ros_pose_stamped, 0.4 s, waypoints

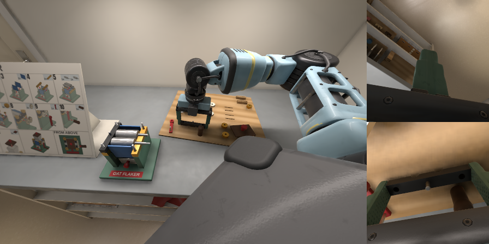R 435 -326 29, 0 0 -100, -81 -59 0, 103. L 375 362 247, 0 0 -100, 26 97 0, 0. Base. Head -42 44. Camera 191 -55 386, 54 -48 -69, -67 -75 0
right_pose: {position: {x: 0.4352, y: -0.3261, z: 0.0294}, orientation: {x: 0.890, y: -0.455, z: -0.001, w: 0.001}}
right_gripper: {position: 0.1033}
left_pose: {position: {x: 0.3745, y: 0.3619, z: 0.2475}, orientation: {x: -0.131, y: -0.991, z: 0.001, w: 0.001}}
left_gripper: {position: 0.0000}
base: {forward: 0.0000, left: 0.0000, turn_left: 0.000}
head: {pan: -0.730, tilt: 0.767}

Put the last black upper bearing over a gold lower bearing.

right_pose: {position: {x: 0.4365, y: -0.2945, z: 0.1091}, orientation: {x: 0.968, y: -0.252, z: 0.000, w: 0.000}}
right_gripper: {position: 0.0933}
left_pose: {position: {x: 0.3744, y: 0.3621, z: 0.2475}, orientation: {x: -0.131, y: -0.991, z: 0.001, w: 0.001}}
left_gripper: {position: 0.0002}
base: {forward: 0.0001, left: 0.0003, turn_left: 0.000}
